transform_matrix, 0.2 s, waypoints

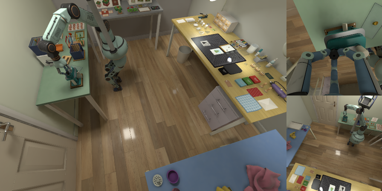R 279 541 998, 1 0 -100, -59 -80 0, 21, tips 0 -20 146, 17 9 146, -15 9 146. Base. Camera -257 1324 1760, -9 -50 -86, -99 16 1
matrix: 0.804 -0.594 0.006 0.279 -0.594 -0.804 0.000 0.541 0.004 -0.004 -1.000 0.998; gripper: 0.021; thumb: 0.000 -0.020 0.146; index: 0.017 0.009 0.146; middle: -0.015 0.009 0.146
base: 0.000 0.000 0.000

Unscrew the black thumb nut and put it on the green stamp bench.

matrix: 0.804 -0.594 0.005 0.279 -0.594 -0.804 0.002 0.541 0.003 -0.005 -1.000 1.001; gripper: 0.007; thumb: 0.000 -0.010 0.141; index: 0.003 -0.001 0.138; middle: -0.001 0.002 0.138
